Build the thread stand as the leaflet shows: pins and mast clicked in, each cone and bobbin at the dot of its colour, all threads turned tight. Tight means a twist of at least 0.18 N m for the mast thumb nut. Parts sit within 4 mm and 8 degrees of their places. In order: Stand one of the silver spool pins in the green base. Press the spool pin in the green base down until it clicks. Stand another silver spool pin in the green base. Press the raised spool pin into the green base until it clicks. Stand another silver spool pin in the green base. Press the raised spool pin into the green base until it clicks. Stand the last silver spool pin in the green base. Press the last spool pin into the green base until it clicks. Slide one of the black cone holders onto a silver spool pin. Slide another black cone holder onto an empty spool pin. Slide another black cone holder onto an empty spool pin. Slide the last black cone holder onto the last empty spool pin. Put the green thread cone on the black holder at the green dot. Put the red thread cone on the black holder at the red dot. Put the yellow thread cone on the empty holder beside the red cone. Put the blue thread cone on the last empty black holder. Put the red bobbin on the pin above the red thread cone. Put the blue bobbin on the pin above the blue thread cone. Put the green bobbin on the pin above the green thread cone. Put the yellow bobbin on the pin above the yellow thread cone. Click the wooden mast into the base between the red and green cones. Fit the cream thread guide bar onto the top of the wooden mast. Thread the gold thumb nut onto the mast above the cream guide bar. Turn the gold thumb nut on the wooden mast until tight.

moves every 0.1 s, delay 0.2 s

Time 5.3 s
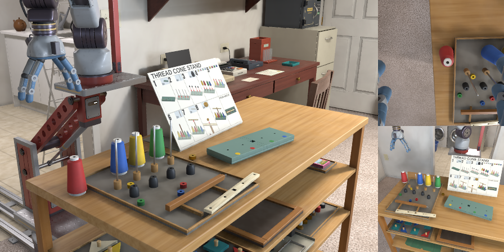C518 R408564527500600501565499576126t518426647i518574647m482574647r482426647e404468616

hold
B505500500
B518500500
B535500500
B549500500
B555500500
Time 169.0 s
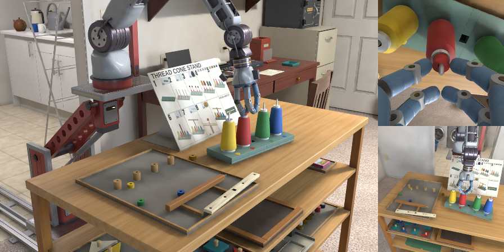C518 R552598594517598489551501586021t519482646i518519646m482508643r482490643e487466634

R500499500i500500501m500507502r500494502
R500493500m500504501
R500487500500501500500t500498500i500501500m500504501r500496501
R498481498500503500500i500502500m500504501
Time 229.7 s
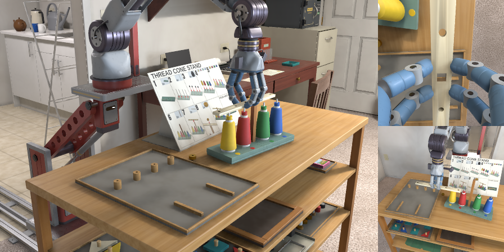C518 R542576550499600499574500432018t518484645i518518645m482517646r482483646e482476613

R515477553501505500500
R515480554501505500500
R515484553501505500500
R513490548501504499500
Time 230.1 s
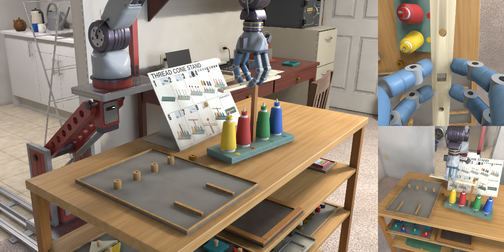C518 R549566571499600500569501428018t518484645i518518645m482517646r482483646e481466626

R511496539501504499500
R507504524
R503508512
R501507503
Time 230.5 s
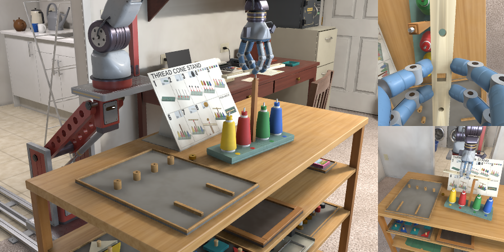C518 R554561590500600500565500424018t518484645i518518645m482517646r482483646e481460636

hold
hold
hold
R501500509498498500500
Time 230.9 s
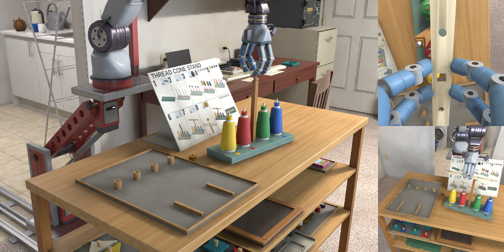C518 R555564593500600501564501423018t518484645i518518645m482517646r482483646e482461637

R503501518496497500500
R504501524
R504503522498499500500
R503504518
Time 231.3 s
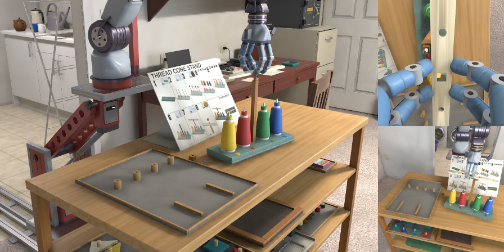C518 R556564597500600497566498425018t518484645i518518645m482517646r482483646e482460639

R503505513
R501506506
R501507502501500501500
R501506500501500506500
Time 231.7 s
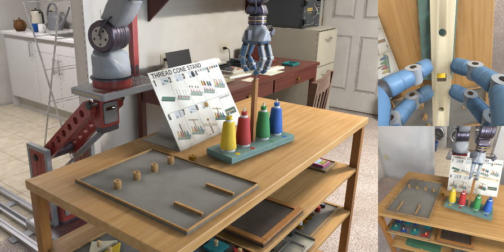C518 R557566604499600496566498425018t518484645i518518645m482517646r482483646e482459643

R503505499501500512500
R506504500501500515500
R507503500501500515500
R505504500501500510500
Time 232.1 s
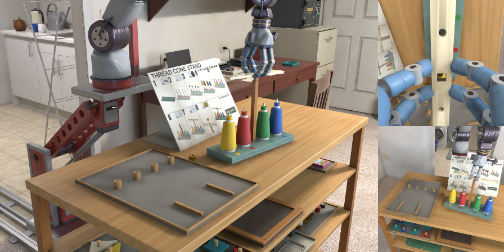C518 R558568604489599498566506425018t518484645i518518645m482517646r482483646e487462642

R503505500
R501505499i500474489
R501505499
R499503499
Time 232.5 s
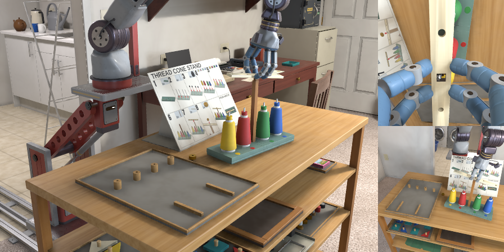C518 R559569604477597499565515425018t518484645i518518645m482516646r482483646e494469640

R496502500
R494500500
R494500500500500499500
R495501500499500495500
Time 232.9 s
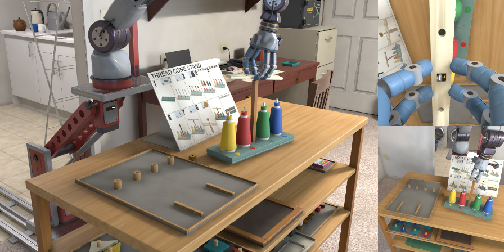C518 R558570604478597499565514425018t518484645i518518646m482517646r482483646e494469640

R495502500499500491500
R496502500499500488500
R497504500499500488500
R498504499499500490500
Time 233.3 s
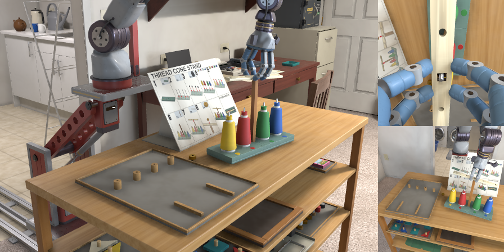C518 R557570604486599498566508425018t518484645i518518646m482517646r482483646e490465641

R500504499500500493500
R500502499500500496500
R500500500500500498500
hold
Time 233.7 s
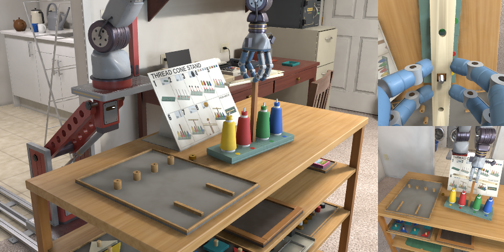C518 R557572604499600497567499425018t518484645i518518646m482517646r482483646e485461642

hold
Rt500515494i500480492m500475489r500525489
Rt500505498i500493498m500491497r500509497
Rt500499500i500500501m500500501r500500501
Ri500501500m500501500r500499500
hold
Rt500500499i500501499m500500499r500500499
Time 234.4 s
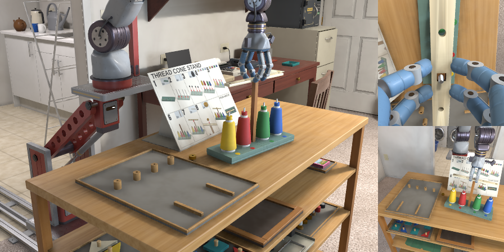C518 R557572604500600497566498425020t518483646i518519646m482518647r482482647e484460642

Rt500498499i500502499m500502499r500498499
Rt500492500i500507500m500508499r500493499
Rt500491501i500507501m500509500r500492500
Rt500494502i500504501m500506501r500495501
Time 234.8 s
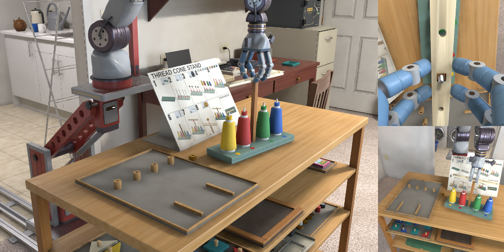C518 R557572604499600497566498425023t518482645i518521646m482519647r482480646e485460642

R500499500t500498501
R500493500
R499485499500498500500
R494473497500490500500
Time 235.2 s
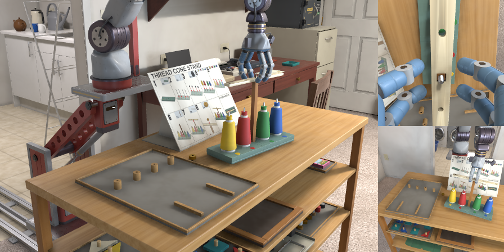C518 R557572604499600497566498425038t518473647i518527646m482527647r482473647e485460642

R488466494500480500500
R479468490501467500500
R473479487501457501500
R470490486501452501500
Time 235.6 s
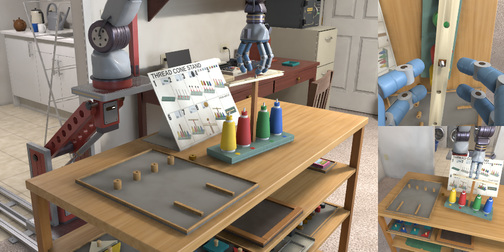C518 R555562603500600497576498435037t518473647i518527646m482527647r482473647e480456644

R470497486500451501500
R470503485500451501500
R469509486500450501500
R469514486501450501500
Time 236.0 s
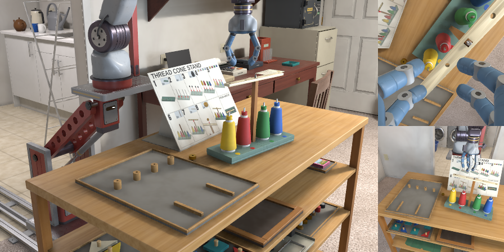C518 R544556598501600499600498492037t518473647i518527646m482527647r482473647e471451643

R470519486500450501500
R470524485500451501500
R470529486500451501500
R470537486500451501500
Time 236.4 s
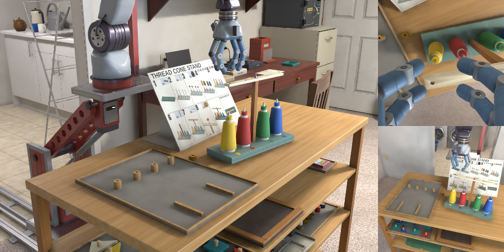C518 R531562592501600501582498557037t518473647i518527646m482527647r482473647e466450641

R471544487499452501500
R473550487499456501500
R476552489499461500500
R481555491499468500500
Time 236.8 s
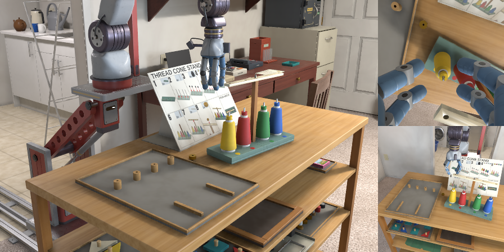C518 R519576587500600501528498596037t518473647i518527646m482527647r482473647e465452635

R484557493499475500500
R488559494499481500500
R491557496500486500500
R495552498500491500500
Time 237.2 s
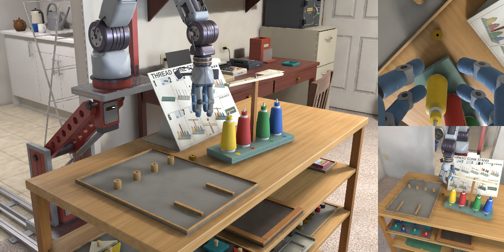C518 R511598584500600501482499598037t518473647i518527646m482527647r482473647e471460624

R497544499499495500500
R498532499
R499521500
R500510500500500500500
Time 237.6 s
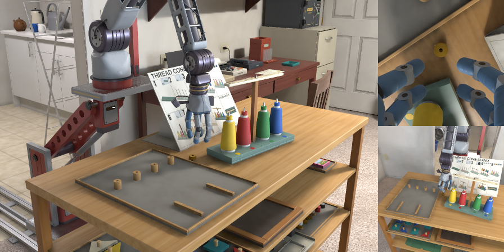C518 R508619582499600501468499595037t518473647i518527646m482527647r482473647e478472614

hold
hold
hold
R500504500
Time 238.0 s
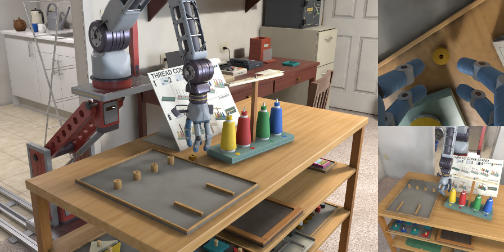C518 R508624582499600501467499595037t518473647i518527646m482527647r482473647e481476612

R500509500
R500516500
R500519500
R500518500
R500513500
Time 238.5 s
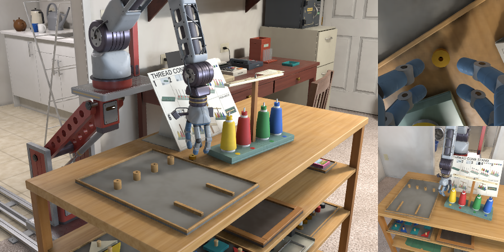C518 R508628583499600501468499595037t518473647i518527646m482527647r482473647e482478610

R500507500
hold
hold
Rt500502500i500499500m500498500r500502500
